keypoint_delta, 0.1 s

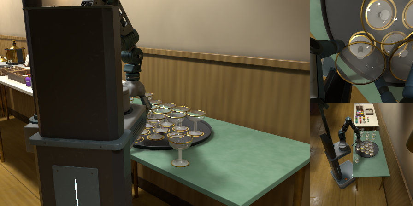R -97 416 1343, 0 100 0, 84 0 -54, 81, tips 0 -52 157, 126 0 136, 0 49 158, -126 0 136. Base. Camera 1227, 0 26 97, 100 2 0

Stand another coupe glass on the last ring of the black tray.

R500506500512500492488500508t500505499i500500500m500493499r500500500 B500500500
